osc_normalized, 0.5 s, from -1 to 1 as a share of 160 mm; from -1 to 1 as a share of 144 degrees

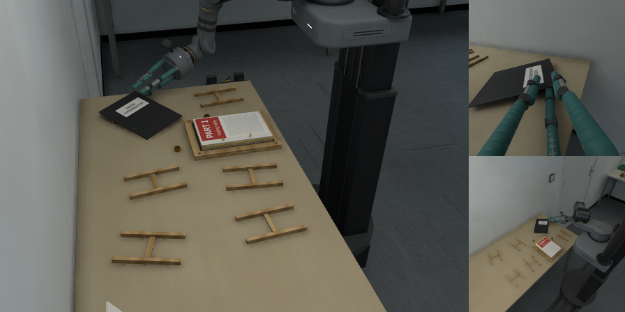R 643 -124 42, 83 50 -27, 55 -61 57, 30. Base. Camera 686 1379 814, -19 -79 -58, -97 24 0

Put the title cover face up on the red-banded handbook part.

[0.025, 0.020, 0.081, 0.009, -0.012, 0.003, 1.00, 0.000, 0.000, 0.000]
